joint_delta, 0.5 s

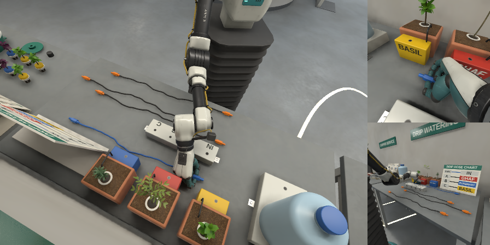R joints 33 7 60 14 -46 31, 657 -264 -4, 24 42 -88, 88 -47 1, 4, tips 18 32 106, 20 58 106, 6 44 71, -10 40 63, -21 39 57. Torso joints 365. Base. Camera 840 -390 681, -54 13 -83, 10 99 9

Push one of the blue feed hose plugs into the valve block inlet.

R497505560500441502496t501516493i501486495m500500495r500500495l500500496 B500500500
